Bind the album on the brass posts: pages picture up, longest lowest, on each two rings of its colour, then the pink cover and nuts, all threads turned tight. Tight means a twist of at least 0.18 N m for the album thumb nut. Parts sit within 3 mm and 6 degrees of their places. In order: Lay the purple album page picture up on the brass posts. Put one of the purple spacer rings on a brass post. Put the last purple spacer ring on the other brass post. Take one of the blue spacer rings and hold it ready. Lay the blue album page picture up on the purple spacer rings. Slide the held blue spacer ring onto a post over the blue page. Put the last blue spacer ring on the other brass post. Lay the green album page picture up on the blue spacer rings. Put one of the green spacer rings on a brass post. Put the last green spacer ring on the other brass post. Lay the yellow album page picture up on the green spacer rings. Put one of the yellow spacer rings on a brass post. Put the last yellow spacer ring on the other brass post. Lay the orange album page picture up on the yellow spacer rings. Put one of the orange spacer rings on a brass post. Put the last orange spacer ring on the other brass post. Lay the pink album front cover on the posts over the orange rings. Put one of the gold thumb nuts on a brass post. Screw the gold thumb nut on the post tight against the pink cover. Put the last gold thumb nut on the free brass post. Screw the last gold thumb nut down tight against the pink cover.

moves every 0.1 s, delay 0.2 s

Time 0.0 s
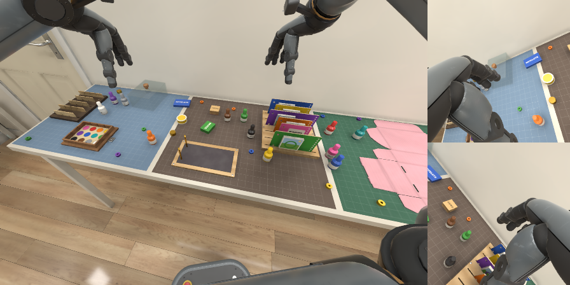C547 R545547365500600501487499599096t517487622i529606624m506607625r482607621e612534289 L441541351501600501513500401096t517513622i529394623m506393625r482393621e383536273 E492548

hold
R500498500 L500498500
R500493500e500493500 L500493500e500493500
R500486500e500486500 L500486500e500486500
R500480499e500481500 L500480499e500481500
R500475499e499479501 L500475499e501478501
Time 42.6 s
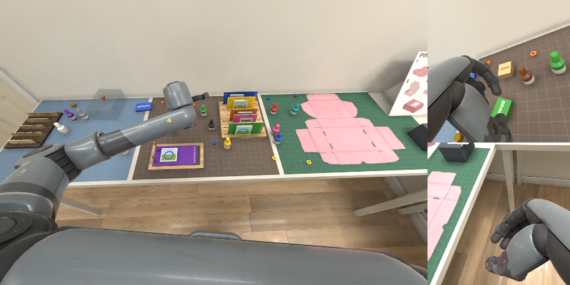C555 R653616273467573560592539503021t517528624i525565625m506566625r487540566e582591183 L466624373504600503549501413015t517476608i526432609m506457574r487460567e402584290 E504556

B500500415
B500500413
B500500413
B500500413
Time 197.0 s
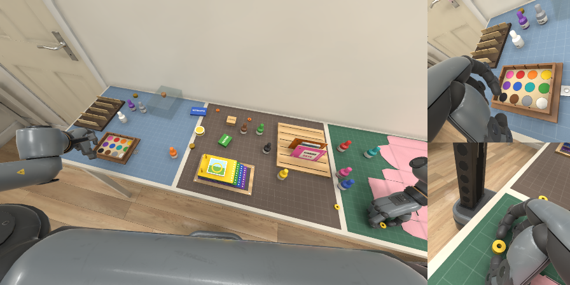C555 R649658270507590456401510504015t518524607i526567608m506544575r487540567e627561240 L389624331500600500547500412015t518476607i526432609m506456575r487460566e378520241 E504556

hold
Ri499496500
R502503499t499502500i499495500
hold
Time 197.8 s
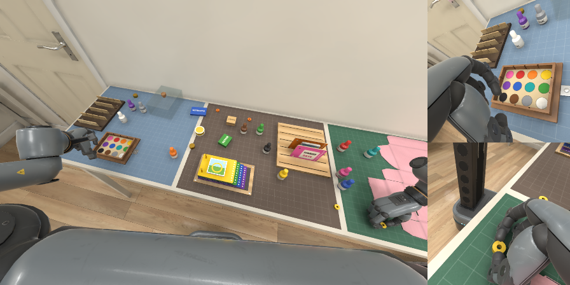C555 R649658270507590456401510504006t518530607i525561609m506544575r487540567e627561240 L389624331500600500547500412015t518476607i526432609m506456575r487460566e378520241 E504556

Rt500503500i500497499r500500497
R501502500t500503500m500500497r500500497
Rm500500497r500500497
Rm500500497r500500497
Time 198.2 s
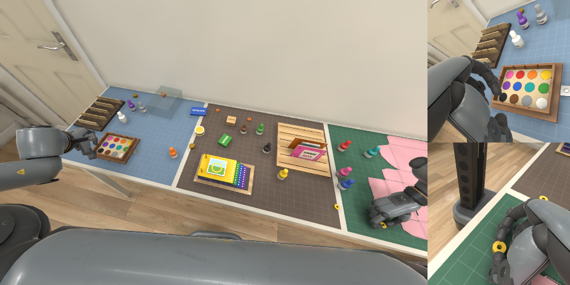C555 R649658270507590456401510504005t518530606i525560608m506544572r487540564e627561240 L389624331500600500547500412015t518476607i526432609m506456575r487460566e377520241 E504556

Ri500497499m500500497r500500497
hold
R500497502m500500497r500501498
R498492504
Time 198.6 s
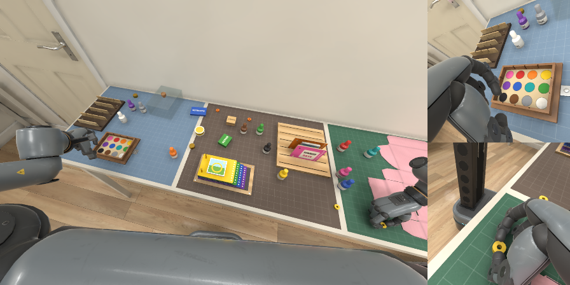C555 R649658270507590456401510504005t518530606i525560608m506544568r487540560e627561240 L389624331500600500547500412015t518476607i526432609m506456575r487460566e378520241 E504556

R489488508500498500500r500501499
R476486512500497500500i500498500m500500501r500501501
R461483517500495500500
R450482520500494500500m500500502r500500502
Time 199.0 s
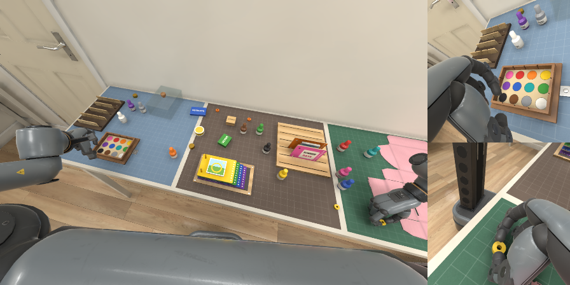C555 R645654273508590456401510502005t517530607i525560608m506544566r487541558e627558239 L388624331500600500547500412015t518476607i526432609m506456575r487460566e377520241 E504556

R445481522500493500500
R444481523500493501500
R444482524500493501500
R445483525500493501500
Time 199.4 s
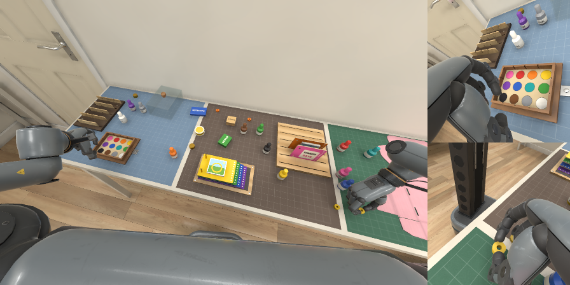C555 R625647282513590457401510493005t517530607i525560609m506544568r487542560e628551239 L389624331500600500547500412015t518476607i526432609m506456575r487460566e377520241 E504556

R445485525500493501500e498512516
R444486525500493501500e497516519
R444486527500493500500
R445487527500493500500
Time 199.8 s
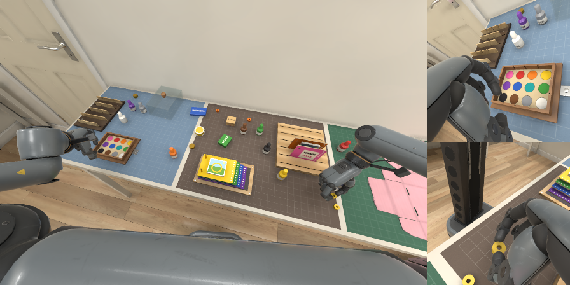C555 R601640292517590459402510482005t517530607i525560609m506544568r487542560e628553243 L389624331500600500547500412015t518476607i526432609m506456575r487460566e377521241 E504556

R445488529500493501500
R445490529500493501500
R444492529500493501500
R444493527500493500500
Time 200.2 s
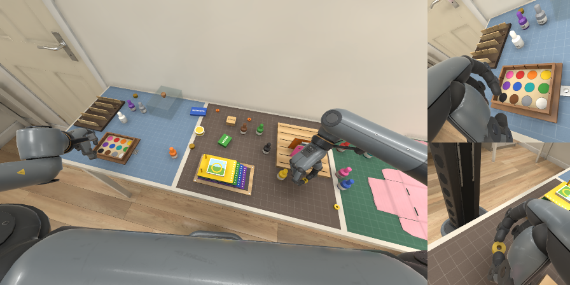C555 R577635305521590461405510471005t517530607i525560609m506544568r487542560e624564255 L389624331500600500547500412015t518476607i526432609m506456575r487460566e377520241 E504556

R443493525500493500500
R442494523500493500500
R441496521501492501500i500497499m500500501e463512541
R440497519501492501500t501503499i500496498e460508539
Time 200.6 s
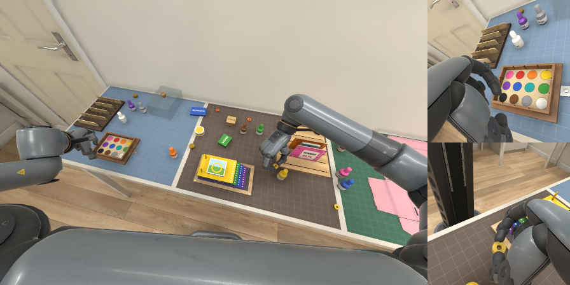C555 R553632316525589463408510461005t517530607i525560609m506544568r487542560e613575273 L389624331500600500547500412015t518476607i526432609m506456575r487460566e377520241 E504556

R440498517501493500500t501504499m500500499r500500499
R439499514500493500500i500496498m500500498
R438499512500493501500r500500498
R439500512501493501500m500500498
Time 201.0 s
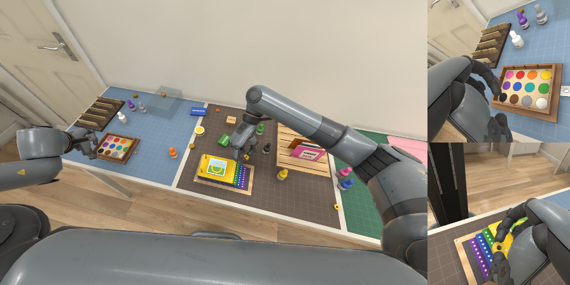C555 R530631324529590466413510452005t517530607i525559609m506544568r487542560e595580290 L389624331500600500547500412015t518476607i526432609m506456575r487460566e377520241 E504556

R440501511501493500500r500501499
R444503510501494500500
R460510507501496501500
R479517504501498501500
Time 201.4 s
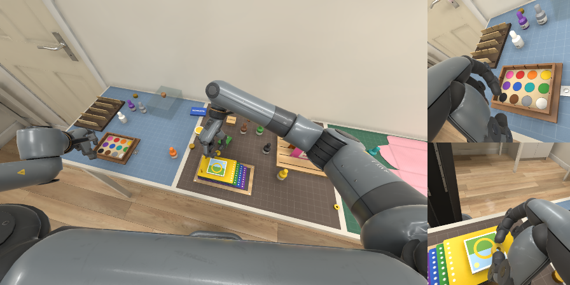C555 R501631330533589469419510442004t517531607i525559609m506544566r487542558e571580302 L389624331500600500547500412015t518476607i526432609m506456575r487460566e377520241 E504556

R494513502
R500505501 L502499500
hold
Rt501502499i500498499m500500501r500499501
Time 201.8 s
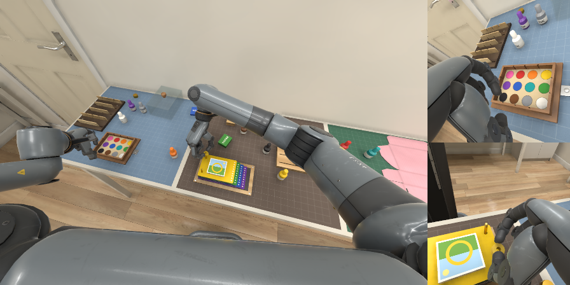C555 R492636331534589471421510439004t517531607i525559609m506544565r487542558e558580304 L389624331500600500547500412015t518476607i526432609m506456575r487460566e378520241 E504556

Rm500500502r500499502
Rt500502499
R500499501502500502500m500500502
R500497501506500505500
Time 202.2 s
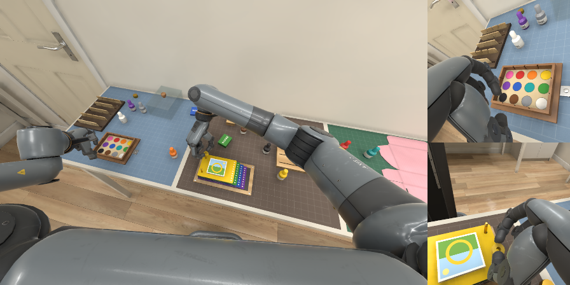C555 R492636332533590471421510440004t518531607i525559609m506544567r487541560e558580304 L389624331500600500547500412015t518476607i526432609m506456575r487460566e377520241 E504556

R500496501508500507500
R500496501509500507500 L500499499
R500497502507500505500
hold
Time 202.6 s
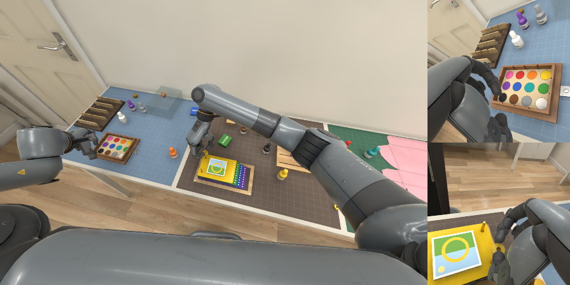C555 R492635332527594479420509440004t517531607i525559609m506544568r487541560e562581303 L389624331500600500547500412015t518476607i526432609m506456575r487460566e377520241 E504556

hold
hold
hold
R501505499e502499500 L500500500
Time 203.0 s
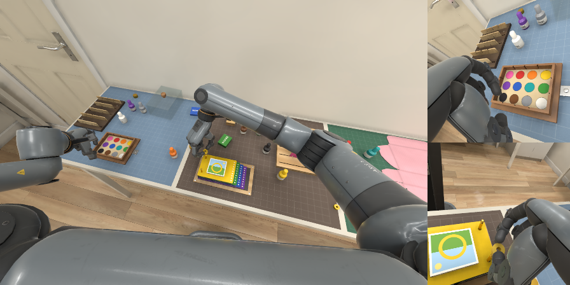C555 R492634333524596484420510441004t517531607i525559609m506544568r487541560e565582302 L389624331500600500547500412015t518476607i526432609m506456575r487460566e377520241 E504556

R501510498
R501510499
R500510500
R500514500
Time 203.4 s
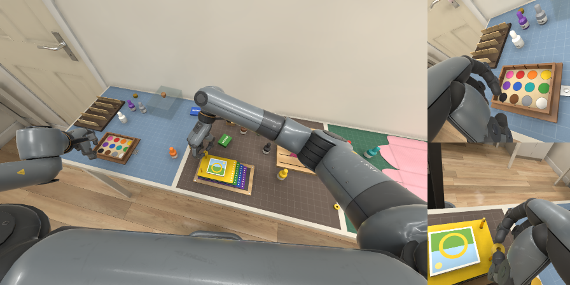C555 R492636333524596483420510441004t517531607i525559609m506544568r487541560e565582302 L389624331500600500547500412015t518476607i526432609m506456575r487460566e377520241 E504556

R500518499
R500517500
R500513500r500500501
R500508500t500501500i500499500
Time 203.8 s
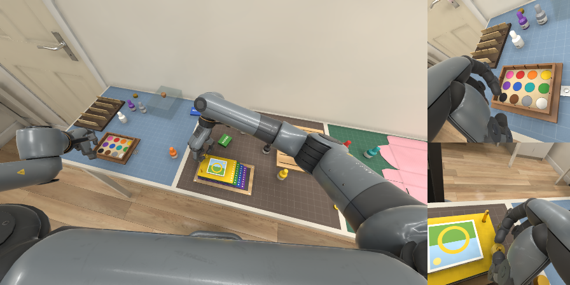C555 R492643332524596483420509441004t517531607i525559609m506544568r487541560e564583301 L389624331500600500547500412015t518476607i526432609m506456575r487460566e377520241 E504556

Rt500499500i500501500r500500499
Rt500498500i500502500r500500499
Rt500497500i500503500
Rt500493501i501508500m500500503r500499503
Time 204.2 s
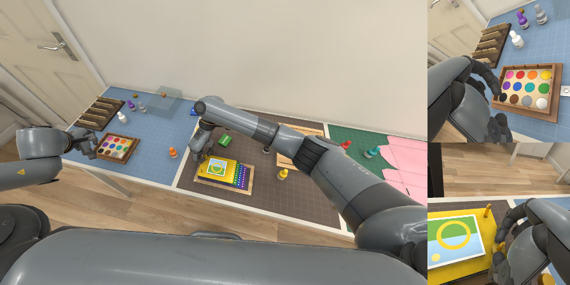C555 R492646332524596483420509441005t517531607i525559609m506544568r487541560e563585300 L389624331500600500547500412015t518476607i526432609m506456575r487460566e377520241 E504556

Rt500495500m500500505r500499505
Rt500497500m500500505r500499505
Ri500502500
Rm500500502r500500502
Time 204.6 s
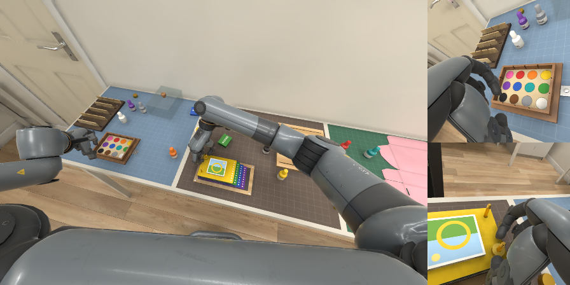C555 R492646332524596483420509441014t517525608i526567609m506544572r487540564e563585300 L389624331500600500547500412015t518476607i526432609m506456575r487460566e377520241 E504556

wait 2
R500487500
R503476499500501501500
R518476498502511500500
R536484495502521498500
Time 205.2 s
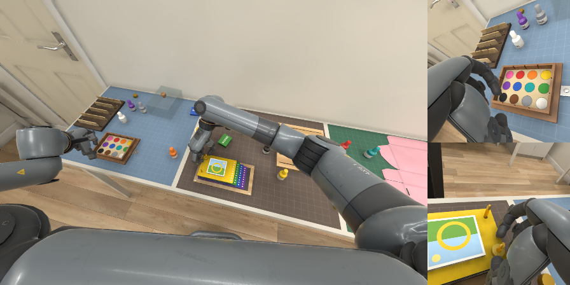C555 R492644332524596483420509441015t517524607i526568609m506544575r487540566e564584301 L389624331500600500547500412015t518476607i526432609m506456575r487460566e377520241 E504556

R549489493503528498500 L502499500
R553492492503532498500e566500464
R553493492503533498500
R552493491503532498500
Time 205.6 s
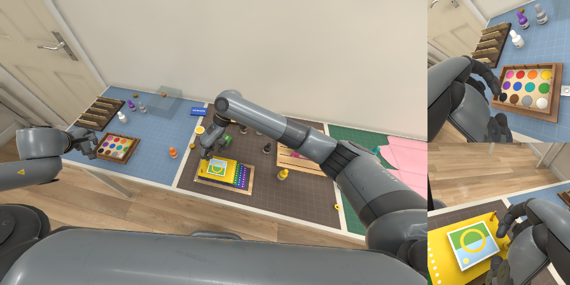C555 R502637331521596482410512459015t517524607i526568609m506544575r487540566e584585294 L389624331500600500547500412015t518476607i526432609m506456575r487460566e378520241 E504556

R551494490503532498500 L499500499
R552496489503533498500
R553498488504533497500
R553499487504532497500
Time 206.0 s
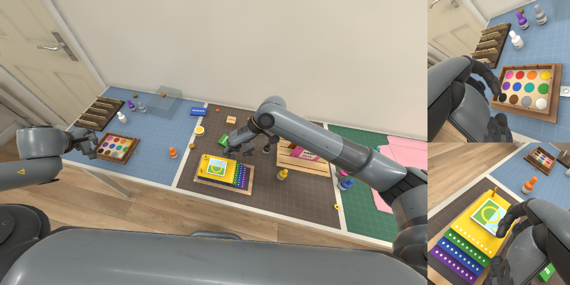C555 R527634327513597479402516513015t517524607i526568609m506544575r487540566e608582274 L389624331500600500547500412015t518476607i526432609m506456575r487460566e377520241 E504556

R552500485503532498500
R552501484503533498500
R552502483503533497500
R551503481503532497500
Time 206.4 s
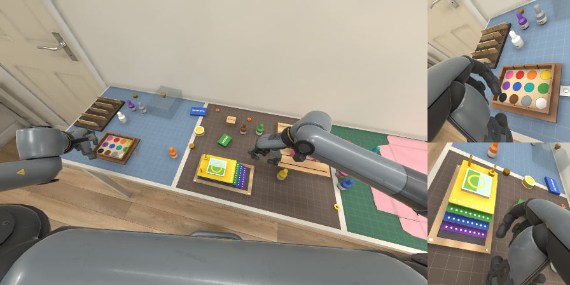C555 R549633321506598480421517559015t517524607i526568609m506544575r487540566e623571250 L389624331500600500547500412015t518476607i526432609m506456575r487460566e377520241 E504556

R544505481503528498500e505449467
R537506483503525498500e499461474
R535506483502524498500e496491463 Le500499500
R539508479503528498500e489522444
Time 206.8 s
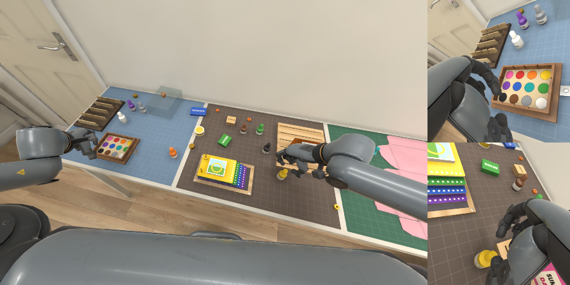C555 R570634314501599484457515589015t517524607i526568609m506544575r487540566e628550231 L389624331500600500547500412015t518476607i526432609m506456575r487460566e377520241 E504556

R546510474503532498500e480537430
R549511470503534497500
R547513469503534497500 L501500500
R544514469503534497500
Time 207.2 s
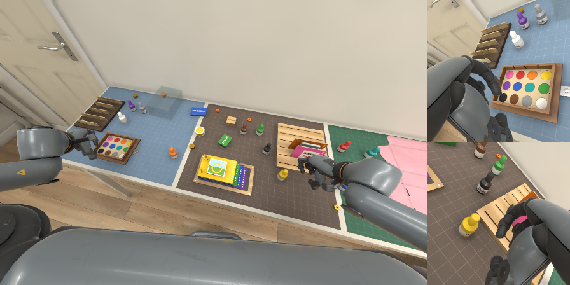C555 R586637306497599489496510599015t517524607i526568609m506544575r487540566e623554209 L389624331500600500547500412015t518476607i526432609m506456575r487460566e377520241 E504556

R542515469503534497500
R539516470503532497500 L499500500
R534518473503528498500e465524476
R523522481502520499500e476521489
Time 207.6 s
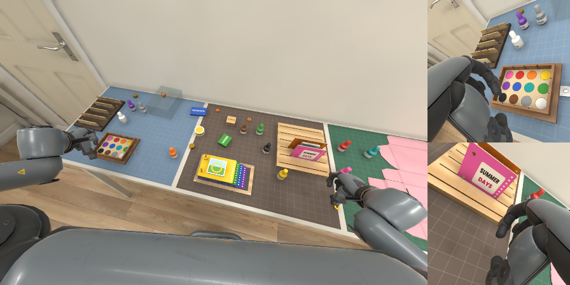C555 R606641293498600496544504590015t517524607i526568609m506544575r487540566e608566187 L389624331500600500547500412015t518476607i526432609m506456575r487460566e377520242 E504556

R512522490501511500500
R504513497500504500500
R500505500
hold
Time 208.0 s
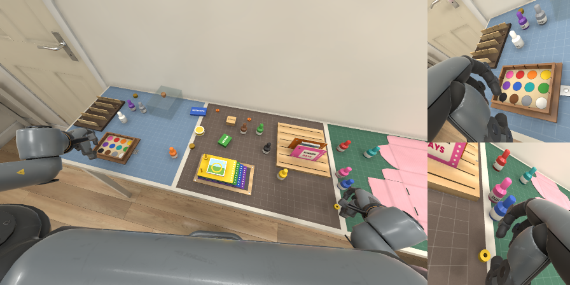C555 R616649285499600501569500573015t517524607i526568609m506544575r487540566e597575180 L389624331500600500547500412015t518476607i526432609m506456575r487460566e377520242 E504556

hold
hold
R498507500
R497514499
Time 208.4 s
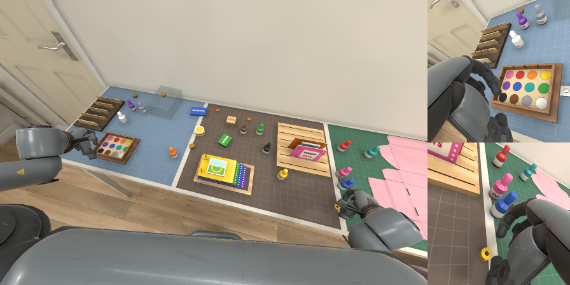C555 R616650285500600500569500572015t517524607i526568609m506544575r487540566e597576181 L389624331500600500547500412015t518476607i526432609m506456575r487460566e377520241 E504556

R498517499
R500516500
R500513500
R500510500
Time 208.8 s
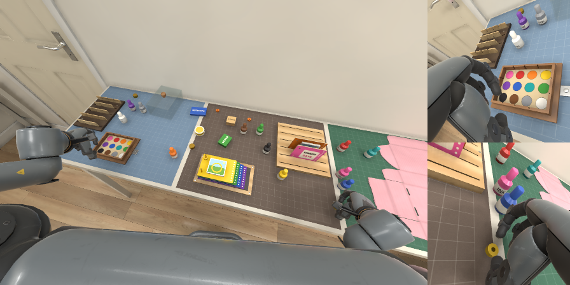C555 R615655285500600500569500572015t517524607i526568609m506544575r487540566e595579181 L389624331500600500547500412015t518476607i526432609m506456575r487460566e377520241 E504556

hold
Rt500502501i500498501
Rt500504501i499496501
hold
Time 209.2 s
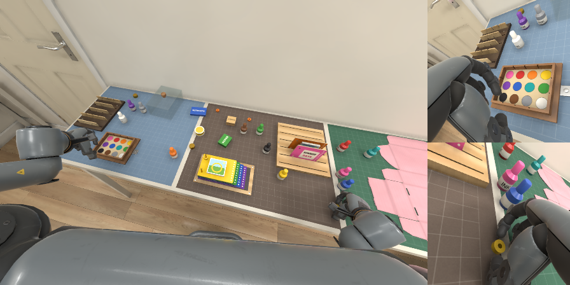C555 R616658285500600501569500572015t517525607i526568608m506544575r487540566e594581182 L389624331500600500547500412015t518476607i526432609m506456575r487460566e378520242 E504556

Rt500504500i499495500
Ri499495500
Ri499495500
Rt500502500i499495500
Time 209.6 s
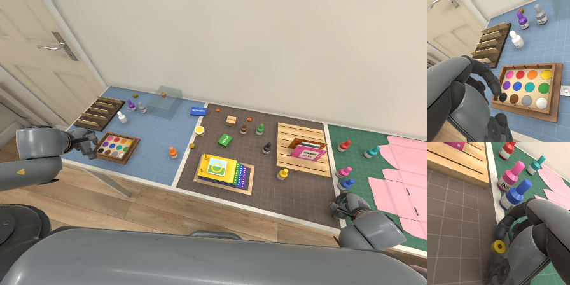C555 R616658285500600501569500573010t517527607i526564609m506544575r487540566e594581182 L389624331500600500547500412015t518476607i526432609m506456575r487460566e378520241 E504556

Rt500503500i499495500
Rt501500500i500499500
Rt501502499i500498498m500500498r500500498
Rm500500497r500500497
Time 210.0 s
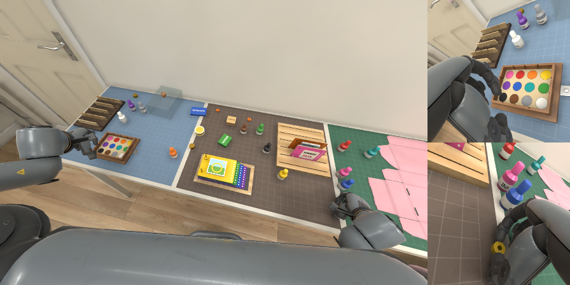C555 R616658285500600501569500573006t517529607i525559609m506544575r487540566e594581182 L389624331500600500547500412015t518476607i526432609m506456575r487460566e377520241 E504556

R500503499t501503500i500496499m500500497
Rm500500497r500500497
Rm500500497r500500497
hold
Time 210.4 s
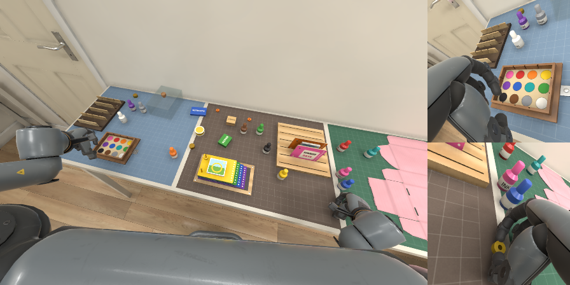C555 R616658285500600501569500573005t517530606i525559608m506544572r487540564e594581182 L389624331500600500547500412015t518476607i526432609m506456575r487460566e377520241 E504556

R500502499m500500497r500500497
R500498499
R500491499m500500497r500501498
R500478499e507486497
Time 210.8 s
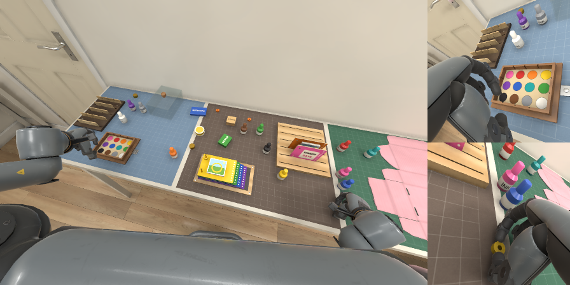C555 R616658285500600501569500572005t517530607i525559609m506544569r487540560e594581182 L389624331500600500547500412015t518476607i526432609m506456575r487460566e377520241 E504556

R499468501t501504498r500501499e510481497
R493459509500498500500
R485455520500496500500
R475465534499494500500
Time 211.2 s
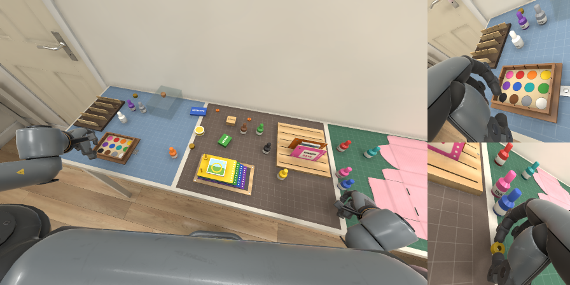C555 R615650285500600500569500572005t517530607i525559609m506544566r487541558e597576180 L389624331500600500547500412015t518476607i526432609m506456575r487460566e377520241 E504556

R467478546499491500500e531513541
R463485551500490500500e531517552
R462487550500490500500
R458488546500490500500
